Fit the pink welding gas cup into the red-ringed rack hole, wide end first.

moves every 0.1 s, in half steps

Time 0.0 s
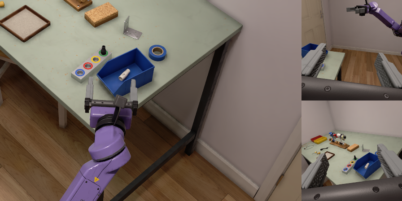C551 R502736450498507600600501502094e455775341 L398743521581507442442514420094e275729524

hold
R500504506496498499500
R502510516491498496500
R507524538479494491500
R511540561465490485466
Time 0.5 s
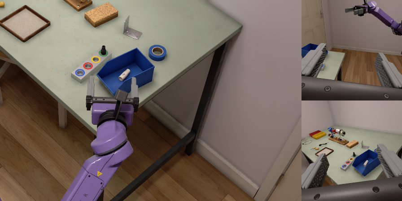C551 R502739454496515599600498504080e458772342 L398743521581507442442514420094e275729524

R515556581451486481500
R519564595442484477500
R520570600437482476500
R522572600435482477500
R522574598437484476500
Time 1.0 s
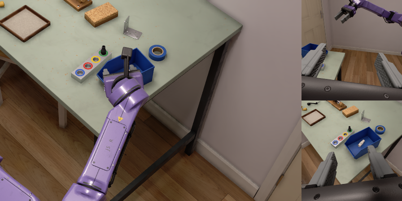C551 R507754475489558581597487522060e479748354 L398743521582507442442514420094e275729524

R521576594437484474500
R522576592438484474500
R523578589441484475500
R523580587442484477500
R524582583443484477500
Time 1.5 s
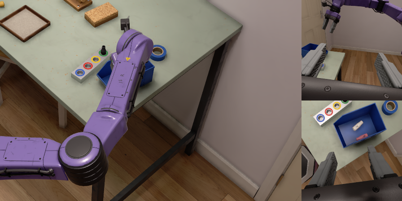C551 R512771495494589545590485541060e489726387 L398743521582507442442514420094e275729524

R524582583443486477500
R525582580445486476500
R524578578448486477500
R523572573450486479500
R517558560460488482500
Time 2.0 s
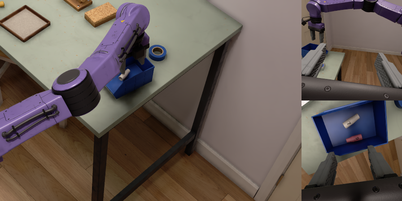C551 R517789512507600505582491557060e482723429 L398743521581507442442513420094e275729524

R510540543471492487500
R505520524485496492500
hold
hold
hold
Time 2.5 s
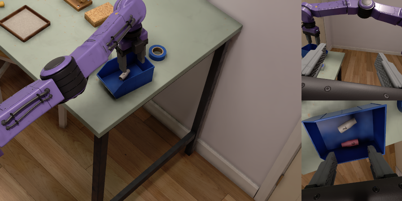C551 R518793517512599496580493560060e473731445 L398743521581507442442514420094e275729524

hold
R501502502
R502510499
R501524496
R504548491
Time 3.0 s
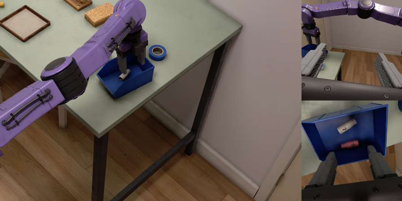C551 R518795516512599496580493560060e473731445 L398743521581507442442514420094e275729524

R506568490500498500500
R506578492
R505576495
R501558498
R499540498
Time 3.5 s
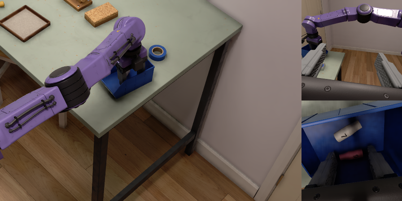C551 R519811515512599496580493560060e475738444 L398743521581507442442513420094e275729524

R498524499
R500516500
hold
R500504500
hold
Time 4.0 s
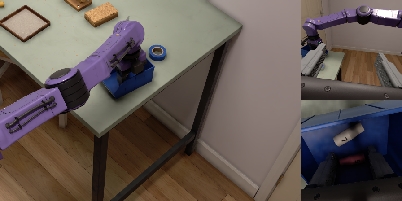C551 R519814515512599496579493560060e475740445 L398743521581507442442513420094e275729524

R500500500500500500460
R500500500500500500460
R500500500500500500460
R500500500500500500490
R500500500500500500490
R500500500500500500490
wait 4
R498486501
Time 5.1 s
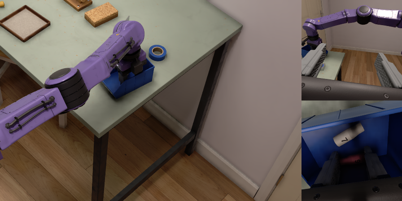C551 R519813515512599496579493560047e475740445 L398743521581507442442514420094e275729524

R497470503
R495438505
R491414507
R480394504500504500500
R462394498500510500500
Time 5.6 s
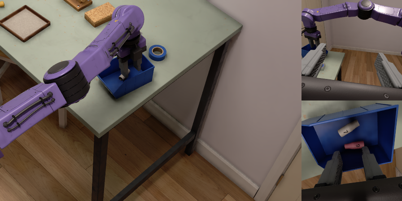C551 R516797516512599496580492559037e474733443 L398743521581507442442513420094e275729524

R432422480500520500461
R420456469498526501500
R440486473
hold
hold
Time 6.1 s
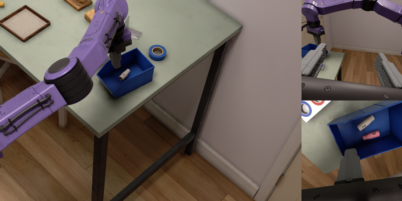C551 R505789512512599494587492549000e477721435 L398743521581507442442514420094e275729524

hold
hold
hold
R509502502502498501540
R523508506505494503540
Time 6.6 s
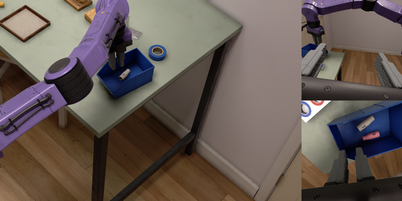C551 R506789512511599495586493550034e477721436 L398743521581507442442514420094e275729524

R548518515509488508540
R565528523512484511520
R569554522512484511500
R557580519509488508500
R538594510505492503500
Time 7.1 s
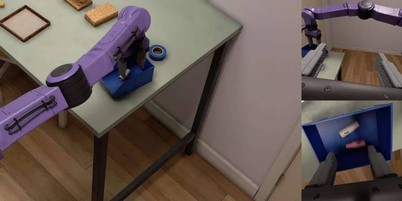C551 R518800517504600502581496558060e476733442 L398743521582507442442514420094e275729524

R521590507
R509568502
R502546501
R501526502
R500518500
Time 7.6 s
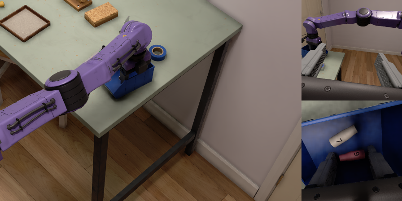C551 R520813517504600503581495559060e474743445 L398743521581507442442514420094e275729524

R500510500
hold
hold
hold
R500500500500500500460
R500500500500500500460
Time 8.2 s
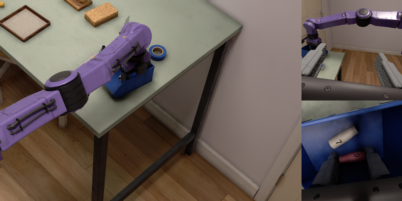C551 R520814517504600503581495559047e474744445 L398743521581507442442514420094e275729524

R500500500500500500460
R500500500500500500490
R500500500500500500490
R500500500500500500490
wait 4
R500486500
R498468501
R497436503
R493410504
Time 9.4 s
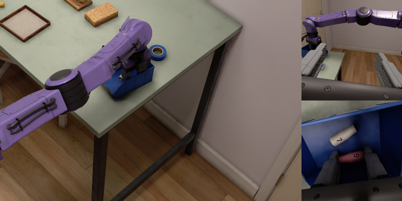C551 R520809517504600503581495559047e474741445 L398743521581507442442513420094e275729524

R479392500500504500500
R459392489500510500500
R432422472500520500500
R406458456501528502500
R389494444499532502500
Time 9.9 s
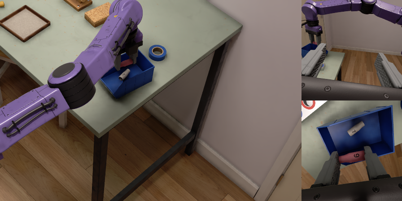C551 R509790514506600503586493550047e479724433 L398743521581507442442514420094e275729524

R382514442499534502500
R384534444499534502500
R394554449499532502500
R421580462499524502500
R452602476499514502500
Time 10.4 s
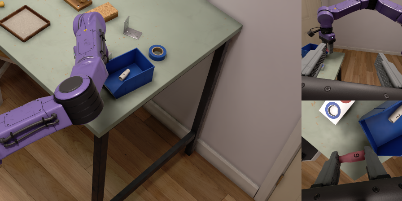C551 R486798502506600502596494528047e484720421 L397743521581507442442514420094e275729524

R478600488
R493580496
R498550499
R500530500
R500514500
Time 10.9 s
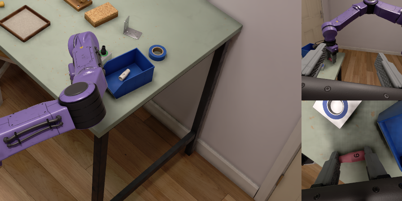C551 R483814501505600501597495526047e486727423 L398743521581507442442513420094e275729524

R500506500502500499511
hold
hold
hold
R500498500
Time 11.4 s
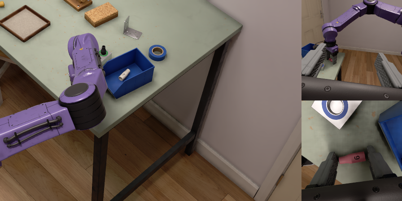C551 R483815501505600502597495526058e486728423 L398743521581507442442514420094e275729524

R500488500
R500478500
R499462498498488499500
R498454499495474497500
R498462499494454493500
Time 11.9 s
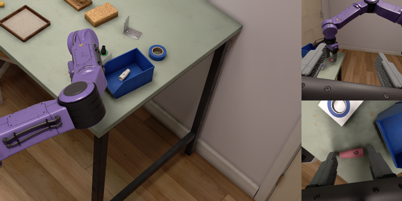C551 R483809501506600501595494532058e485725422 L398743521581507442442514420094e275729524

R497482497491438490478
R496498495490428488500
R497502497490426488500
R497502497491426490500
R495500497489424491500
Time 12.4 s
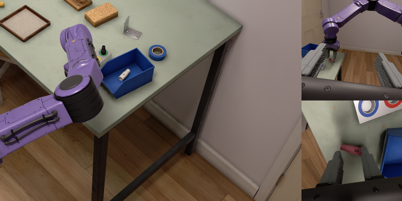C551 R482807500514599500565491575036e484721423 L398743521581507442442513420094e275729524

R495500497489424491500
R496500499490424488500
R496500499491426490500
R496502499491426490500
R498500499491430490500
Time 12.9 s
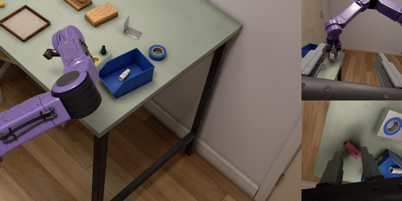C551 R481807500521598502511495599036e482718423 L398743521581507442442514420094e275729524

R498500499491436490500
R498500499494450493500
R498500499495466495500
hold
R500500500499494498500
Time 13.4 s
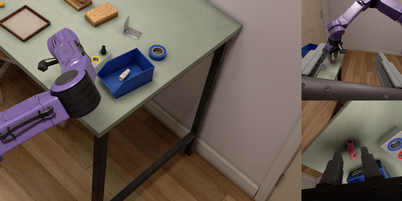C551 R481807500525597506475500597036e482717423 L398743521581507442442514420094e275729524

hold
hold
hold
R500508500
R500518500
R501530498
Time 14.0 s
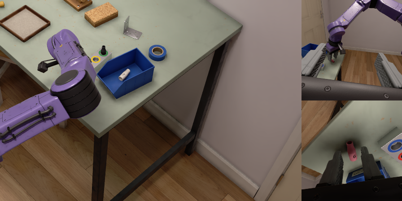C551 R481809500525597506475500597036e482717423 L398743521581507442442514420094e275729524

R501536498
R499532498
R500522500
R500510500
hold
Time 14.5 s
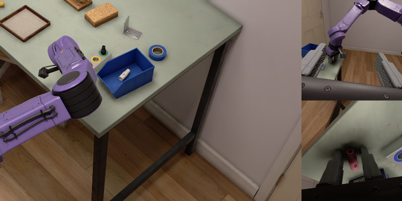C551 R481815499525597506475500597036e482720425 L398743521581507442442514420094e275729524

hold
R500500500501500502464
hold
hold
hold
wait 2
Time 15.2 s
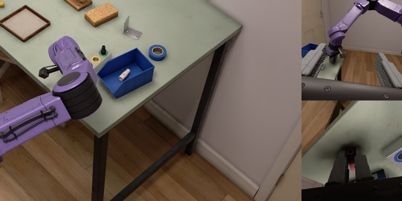C551 R481815500524597506475500597017e483720425 L398743521581507442442514420094e275729524

R500486500
R500472500502502501500
R498450507510512507500
R496440514521524515500
R494444524532538524500
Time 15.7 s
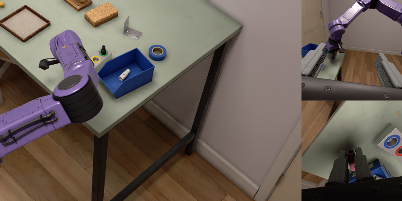C551 R480806501520597512484491598017e483718420 L398743521581507442442514420094e275729524

R494460531540548532500
R496472537548554536500
R496474538550556536500
R496474538550556536500
R496472538550554536500
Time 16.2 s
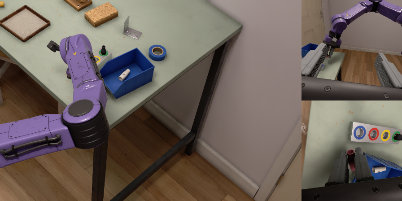C551 R479799509505591541531459586017e489724408 L398743521581507442442514420094e275729524

R498474538550554536500
R500476537550556536500
R502480537550556536500
R502484535550556536500
R502488535550556536500
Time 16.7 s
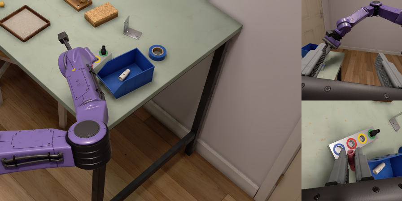C551 R480795518507571570574449544017e491732400 L398743521581507442442514420094e275729524

R504490534552556535500
R504492534552556535500
R505496532552556535500
R506498529552556535500
R508498529552556535500
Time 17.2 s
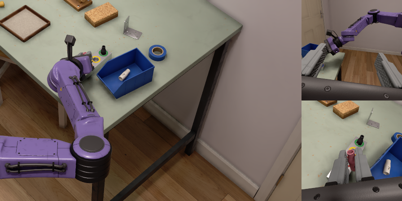C551 R481793525525545586594467490017e492746400 L398743521581507442442514420094e275729524

R508498529552556535500
R508502527549554534500
R506510521542546530500
R502520516533536522500e484554538
R502526508518522513500e486542525
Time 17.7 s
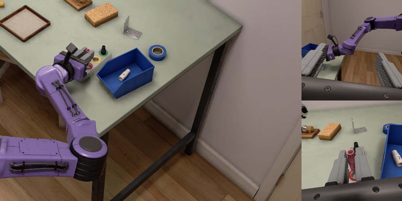C551 R483795530547526584587498451017e490760408 L398743521581507442442514420094e275729524

R499528502
R500518500
hold
R500502500
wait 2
R500502500
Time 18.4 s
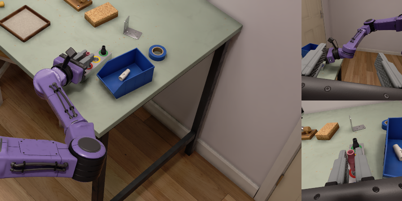C551 R483799530549526583586500449017e489764410 L398743521581507442442514420094e275729524

R500506500502502499500
R502508499
R502512499
R502512499
R499514498
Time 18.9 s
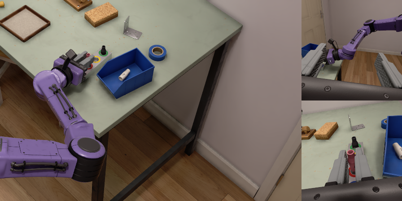C551 R483800530550525583586500449017e488765410 L398743521581507442442514420094e275729524

R498512499
R498512501
R498512501
R500512500
R500512500
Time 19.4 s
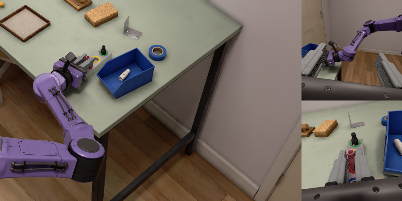C551 R483803530550525583586500449017e488766410 L398743521581507442442514420094e275729524

R502514499
R500514500
R500512500
R500508500
hold
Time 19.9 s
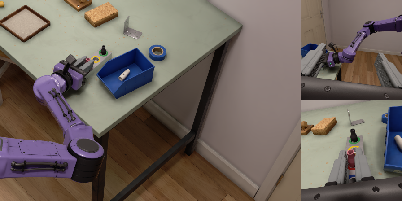C551 R483806530550525583586500449017e487767411 L398743521581507442442514420094e275729524

hold
hold
R500504500500500500517
hold
R500502500
